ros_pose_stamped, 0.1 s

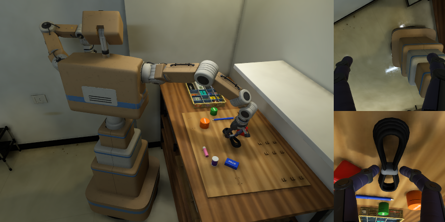R -45 -724 55, 25 12 -96, -45 89 -1, 35, tips 0 -26 146, 0 26 147. L 306 270 165, 0 0 -100, 0 -100 0, 126, tips 0 75 146, 0 -74 147. Base. Camera -973 -532 882, 78 15 -60, 20 -98 1
right_pose: {position: {x: -0.0446, y: -0.7239, z: 0.0547}, orientation: {x: -0.231, y: 0.963, z: 0.030, w: 0.139}}
right_gripper: {position: 0.0347}
right_thumb: {thumb_x: 0.0000, thumb_y: -0.0256, thumb_z: 0.1458}
right_index: {index_x: 0.0000, index_y: 0.0257, index_z: 0.1465}
left_pose: {position: {x: 0.3059, y: 0.2698, z: 0.1650}, orientation: {x: -1.000, y: -0.001, z: 0.001, w: 0.000}}
left_gripper: {position: 0.1261}
left_thumb: {thumb_x: 0.0000, thumb_y: 0.0746, thumb_z: 0.1460}
left_index: {index_x: 0.0000, index_y: -0.0740, index_z: 0.1466}
base: {forward: 0.0000, left: 0.0000, turn_left: 0.000}

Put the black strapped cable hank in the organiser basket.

right_pose: {position: {x: -0.0189, y: -0.7039, z: 0.0705}, orientation: {x: -0.217, y: 0.967, z: 0.021, w: 0.131}}
right_gripper: {position: 0.0197}
right_thumb: {thumb_x: 0.0000, thumb_y: -0.0118, thumb_z: 0.1417}
right_index: {index_x: 0.0000, index_y: 0.0060, index_z: 0.1397}
left_pose: {position: {x: 0.3061, y: 0.2702, z: 0.1648}, orientation: {x: -1.000, y: -0.001, z: 0.002, w: 0.000}}
base: {forward: 0.0001, left: 0.0000, turn_left: 0.000}
